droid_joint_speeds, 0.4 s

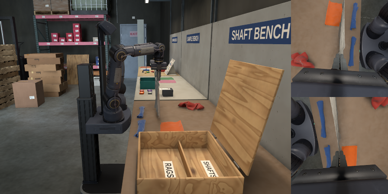R joints -25 12 5 83 -14 93 -59, 396 -108 1115, 0 9 -100, 100 0 0, 2. L joints -32 6 -18 87 7 85 -76, 395 126 1117, 0 -43 -90, -100 0 0, 2. Torso joints 437. Base. Camera 287 -1751 1374, 1 97 -23, 100 -1 -1

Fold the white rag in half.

[0.02, 0.08, -0.01, -0.03, -0.03, -0.03, -0.01, 0.99, 0.04, 0.08, -0.01, -0.01, 0.03, -0.05, -0.06, 0.99, 0.000, 0.000, 0.000, 0.000]
